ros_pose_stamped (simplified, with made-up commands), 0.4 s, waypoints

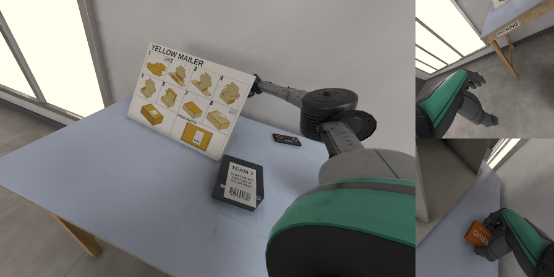R 640 -588 797, 10 -9 -99, 91 41 5, 43, tips 17 17 125, 21 74 126, 4 74 125, -12 73 122, -27 69 109. L 288 476 846, 8 -4 -100, -86 50 -8, 83, tips 14 2 124, 21 -96 125, 4 -96 125, -12 -96 121, -28 -97 106. Base. Head -40 26. Camera 199 -59 1167, 53 -58 -62, -62 -77 19
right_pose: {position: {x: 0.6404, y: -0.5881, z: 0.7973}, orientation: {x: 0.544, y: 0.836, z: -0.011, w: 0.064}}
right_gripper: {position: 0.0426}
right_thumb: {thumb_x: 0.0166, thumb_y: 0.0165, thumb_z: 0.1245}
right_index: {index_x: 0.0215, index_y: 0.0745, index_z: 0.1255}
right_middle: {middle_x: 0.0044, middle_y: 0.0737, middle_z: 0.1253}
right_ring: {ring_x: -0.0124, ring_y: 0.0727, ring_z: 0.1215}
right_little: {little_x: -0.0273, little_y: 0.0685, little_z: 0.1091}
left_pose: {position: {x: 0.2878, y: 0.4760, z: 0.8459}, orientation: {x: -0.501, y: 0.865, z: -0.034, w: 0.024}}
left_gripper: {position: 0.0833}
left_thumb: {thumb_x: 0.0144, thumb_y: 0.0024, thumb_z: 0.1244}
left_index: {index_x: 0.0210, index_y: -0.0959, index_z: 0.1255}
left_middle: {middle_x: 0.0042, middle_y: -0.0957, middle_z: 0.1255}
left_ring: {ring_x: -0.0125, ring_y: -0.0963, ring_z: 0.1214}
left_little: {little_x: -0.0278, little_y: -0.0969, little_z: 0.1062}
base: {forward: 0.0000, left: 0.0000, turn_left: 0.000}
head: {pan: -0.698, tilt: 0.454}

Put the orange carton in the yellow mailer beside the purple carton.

right_pose: {position: {x: 0.6373, y: -0.5897, z: 0.8283}, orientation: {x: 0.548, y: 0.834, z: -0.012, w: 0.069}}
right_gripper: {position: 0.0276}
right_thumb: {thumb_x: 0.0195, thumb_y: 0.0615, thumb_z: 0.1073}
right_index: {index_x: 0.0199, index_y: 0.0461, index_z: 0.1166}
right_middle: {middle_x: 0.0048, middle_y: 0.0586, middle_z: 0.1209}
right_ring: {ring_x: -0.0117, ring_y: 0.0667, ring_z: 0.1200}
right_little: {little_x: -0.0273, little_y: 0.0683, little_z: 0.1091}
left_pose: {position: {x: 0.2879, y: 0.4759, z: 0.8460}, orientation: {x: -0.501, y: 0.865, z: -0.034, w: 0.024}}
left_thumb: {thumb_x: 0.0145, thumb_y: 0.0024, thumb_z: 0.1245}
left_index: {index_x: 0.0209, index_y: -0.0958, index_z: 0.1254}
left_middle: {middle_x: 0.0042, middle_y: -0.0959, middle_z: 0.1255}
left_ring: {ring_x: -0.0124, ring_y: -0.0964, ring_z: 0.1214}
left_little: {little_x: -0.0277, little_y: -0.0967, little_z: 0.1065}
base: {forward: 0.0002, left: 0.0000, turn_left: 0.000}
